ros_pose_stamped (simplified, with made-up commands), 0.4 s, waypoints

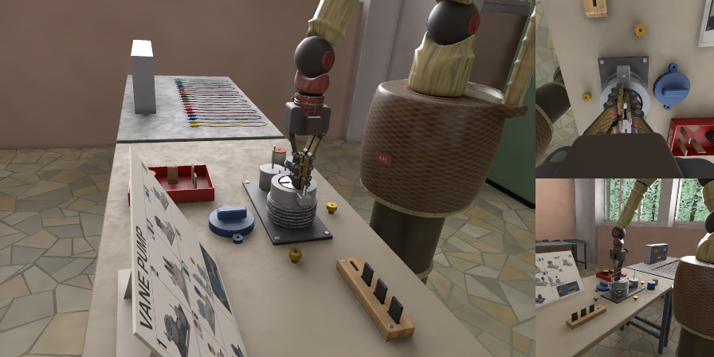R 546 36 131, 1 0 -100, 95 -30 1, 4. Base. Camera 1084 655 515, -53 -73 -43, -83 56 7
pose: {position: {x: 0.5457, y: 0.0357, z: 0.1313}, orientation: {x: 0.806, y: 0.592, z: 0.003, w: 0.002}}
gripper: {position: 0.0040}
base: {forward: 0.0000, left: 0.0000, turn_left: 0.000}

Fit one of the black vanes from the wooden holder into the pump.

pose: {position: {x: 0.5459, y: 0.0359, z: 0.1295}, orientation: {x: 0.805, y: 0.593, z: 0.003, w: 0.002}}
gripper: {position: 0.0169}
base: {forward: 0.0000, left: -0.0002, turn_left: 0.000}
